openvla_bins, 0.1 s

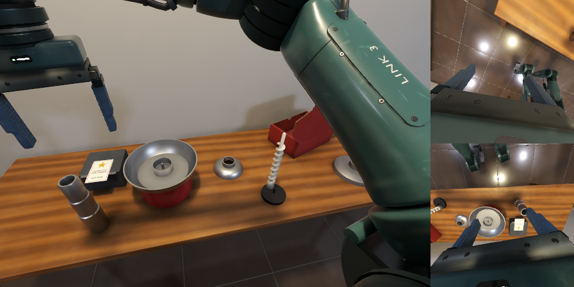R -218 -21 291, 1 79 61, -92 24 -30, 100. L -558 187 160, 0 78 63, 91 -26 32, 110. Base. Head -24 39. Camera 514, 0 -78 -63

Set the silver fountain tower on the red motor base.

123 129 133 121 137 132 152 128 128 128 128 128 128 255 128 128 128 128 128
